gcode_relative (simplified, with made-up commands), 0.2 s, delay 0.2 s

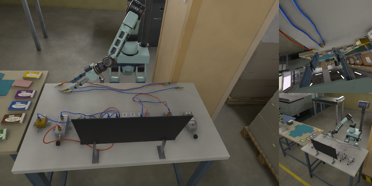R 458 -391 1001, 7 -82 -57, 100 8 0, 58. Base. Camera 1406 -137 1809, -72 14 -68, 11 99 9

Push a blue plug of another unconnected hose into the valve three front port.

G91 G1 X-0.6 Y-2.8 Z-4.6 A0.1 B0.0 C-0.2 S22.0
